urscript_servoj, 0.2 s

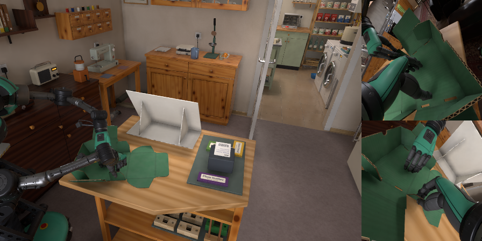R joints 74 23 -48 55 86 -82 -67, 628 -121 52, 7 1 -100, 6 100 1, 0, tips 16 40 124, 24 53 125, 8 53 125, -9 41 58, -21 40 52. L joints 79 35 -76 85 94 -58 -44, 545 32 17, 11 0 -99, -8 100 -1, 81, tips 15 2 124, 21 -95 125, 4 -94 125, -13 -95 122, -27 -94 107. Torso joints 230. Base. Camera 801 -950 791, 11 86 -49, 99 -11 3
servoj([1.2974, 0.4053, -0.8366, 0.9588, 1.5078, -1.4369, -1.1635]) # right
rq_move(255) # right
set_thumb([0.016, 0.040, 0.124]) # right
set_index([0.024, 0.053, 0.125]) # right
set_middle([0.008, 0.053, 0.125]) # right
set_ring([-0.009, 0.041, 0.058]) # right
set_little([-0.021, 0.040, 0.052]) # right
servoj([1.3704, 0.6059, -1.3311, 1.4900, 1.6436, -1.0175, -0.7733]) # left
rq_move(40) # left
set_thumb([0.015, 0.002, 0.124]) # left
set_index([0.021, -0.095, 0.125]) # left
set_middle([0.004, -0.094, 0.125]) # left
set_ring([-0.013, -0.095, 0.122]) # left
set_little([-0.027, -0.094, 0.107]) # left
set_torso([0.230])
set_base([0.000, 0.000, 0.0000])

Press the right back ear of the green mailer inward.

servoj([1.2357, 0.4820, -0.8261, 1.1600, 1.4737, -1.3695, -1.1071]) # right
set_thumb([0.019, 0.069, 0.110]) # right
set_index([0.021, 0.040, 0.119]) # right
set_middle([0.005, 0.038, 0.117]) # right
set_ring([-0.010, 0.042, 0.057]) # right
servoj([1.3326, 0.6025, -1.3339, 1.4669, 1.6544, -0.9864, -0.8129]) # left
rq_move(80) # left
set_thumb([0.020, -0.014, 0.126]) # left
set_index([0.021, -0.094, 0.125]) # left
set_little([-0.028, -0.096, 0.107]) # left
set_torso([0.229])
set_base([0.000, 0.000, -0.0002])
